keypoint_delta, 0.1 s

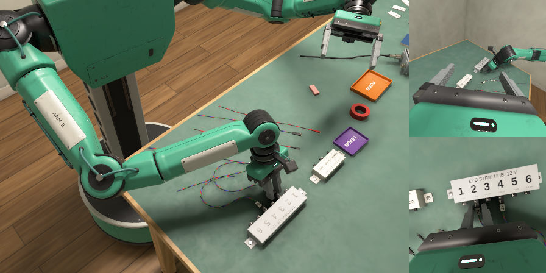R 182 821 466, 25 93 -27, -73 0 -68, 19. L 356 565 696, -29 34 -90, -96 -6 28, 110. Camera 840, 0 78 62, 100 0 0

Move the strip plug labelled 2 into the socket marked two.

R499497501504500503497500496 L500500500500500500500500500
